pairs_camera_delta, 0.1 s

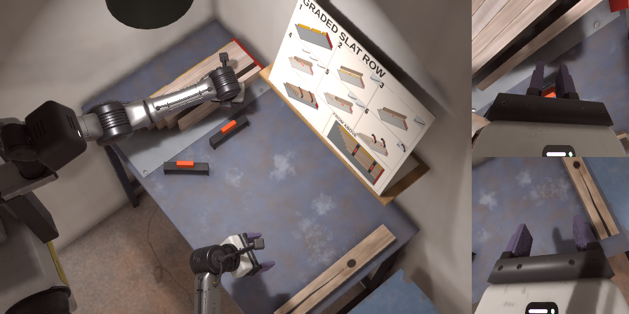R 64 246 1709, 74 -3 67, 40 82 -40, 72. L -20 -173 1966, 6 16 99, 99 8 -7, 23. Camera 1800, -3 -42 -91

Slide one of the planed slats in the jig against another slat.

R: position x=+0 y=+0 z=+0 rotation rx=+0.0 ry=+0.0 rz=+0.1 | L: position x=+1 y=+4 z=+7
